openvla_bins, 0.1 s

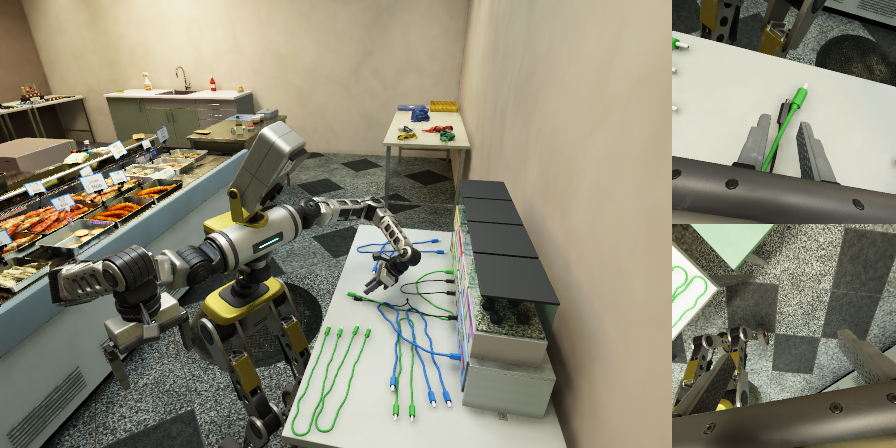R -333 258 720, 2 89 45, -66 35 -66, 110. L 117 235 1411, -64 61 46, 21 -44 87, 29. Base. Camera 911, -2 -89 -45

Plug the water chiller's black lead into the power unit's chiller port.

128 128 128 128 128 128 255 124 129 131 128 134 131 68 128 128 128
